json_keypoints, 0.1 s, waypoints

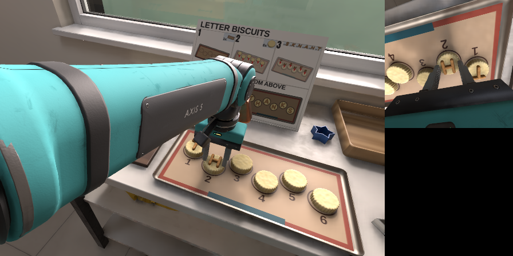R 574 -124 34, 0 0 -100, 5 100 0, 42. Camera 204 -164 448, 73 21 -65, 32 -95 4
{"arm": {"points": [573.2, -123.8, 154.5, 571.8, -154.8, 34.4, 575.2, -92.5, 34.5]}}

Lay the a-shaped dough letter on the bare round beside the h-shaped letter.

{"arm": {"points": [573.5, -124.5, 174.5, 571.8, -154.8, 54.3, 575.2, -92.5, 54.7]}}
